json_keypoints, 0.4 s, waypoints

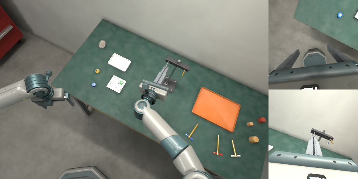R 697 -609 239, 80 -58 -17, -53 -81 26, 2. L 602 -54 104, 0 0 -100, 0 -100 0, 128. Camera 301 -355 1002, 37 -10 -92, -11 -99 7
{"right": {"points": [600.9, -539.6, 259.1, 702.6, -599.8, 235.7, 690.9, -617.7, 241.6]}, "left": {"points": [602.5, -54.6, 224.1, 602.3, -128.4, 103.9, 602.2, 19.6, 104.2]}}

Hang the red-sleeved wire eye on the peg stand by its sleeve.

{"right": {"points": [618.1, -550.5, 257.7, 719.4, -611.5, 234.8, 708.8, -627.8, 240.1]}, "left": {"points": [602.5, -54.6, 224.1, 602.4, -128.5, 104.0, 602.3, 19.5, 104.1]}}
